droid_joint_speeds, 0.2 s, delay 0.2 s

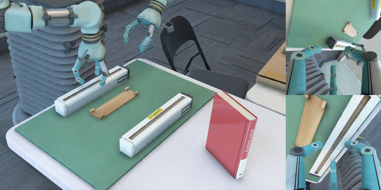R joints 84 51 -95 114 -128 99 40, 446 -247 77, 0 0 -100, -99 11 0, 68, tips 0 -41 146, 36 21 146, -38 22 146. L joints 73 32 -80 100 -99 66 5, 477 -18 125, -7 -68 -73, 82 -46 34, 70, tips 0 43 147, 37 -21 147, -37 -22 147. Torso joints 212. Camera 1152 -1029 727, -44 69 -57, 83 55 2

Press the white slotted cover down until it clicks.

[0.24, 0.26, 0.01, 0.00, 0.14, 0.17, -0.35, 0.53, 0.000, 0.005, 0.000, -0.007, -0.004, 0.000, 0.008, -0.005, 0.001, 0.00, 0.00, 0.00, 0.00, 0.00, 0.00, 0.00, 0.51, 0.000, 0.000, 0.000, 0.000, 0.000, 0.000, 0.000, 0.000, 0.000, 0.000]
